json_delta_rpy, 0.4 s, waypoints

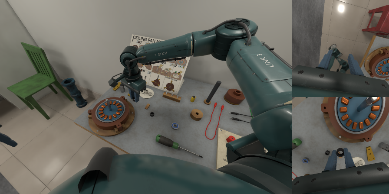R 476 -91 117, 0 0 -100, 86 50 -1, 21. L 331 328 182, 1 0 -100, 70 -71 1, 46. Base. Head -18 46. Camera 106 -25 505, 66 -22 -72, -32 -95 0

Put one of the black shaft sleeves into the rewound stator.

{"right": {"position": {"x": 17.5, "y": 122.0, "z": 51.5}, "rotation": {"roll": 0.2, "pitch": -0.1, "yaw": 0.0}, "grip": 0.00}, "left": {"position": {"x": 0.1, "y": -0.2, "z": 0.1}}, "base": {"forward": -0.1, "left": 0.0, "turn_left": 0.0}}
